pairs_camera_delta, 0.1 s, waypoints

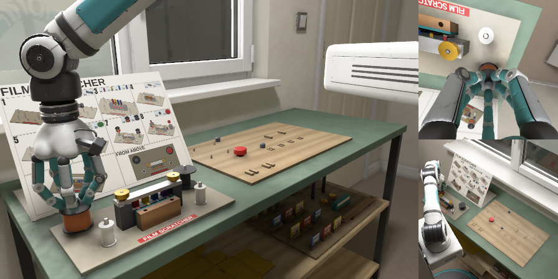R -249 108 579, 2 96 29, -100 2 2, 28, tips 0 -22 147, 21 -7 146, 13 18 146, -13 18 147, -21 -7 147. Base. Camera 1103, -2 -96 -29

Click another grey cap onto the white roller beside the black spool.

position x=+0 y=-1 z=+0 grip=-1 thumb thumb_x=+0 thumb_y=+0 thumb_z=+0 index index_x=+0 index_y=+0 index_z=+0 middle middle_x=+0 middle_y=+1 middle_z=+1 ring ring_x=+0 ring_y=+1 ring_z=+0 little little_x=+0 little_y=+0 little_z=+0
